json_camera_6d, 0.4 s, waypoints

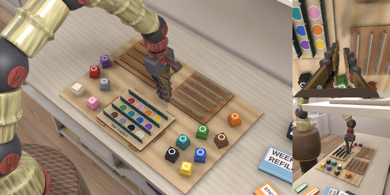R 68 -12 1554, 17 70 69, 69 -58 42, 10. Base. Camera 2109, -7 -63 -77
{"arm": {"position": [0.068, -0.012, 1.554], "rotation": [-0.702, -0.409, 0.583, 0.693, -0.583, 0.424], "gripper": 0.010}, "base": [0.000, 0.000, 0.000]}

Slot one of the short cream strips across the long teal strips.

{"arm": {"position": [0.141, 0.003, 1.561], "rotation": [-0.653, -0.265, 0.710, 0.693, -0.587, 0.418], "gripper": 0.010}, "base": [0.000, 0.000, 0.001]}
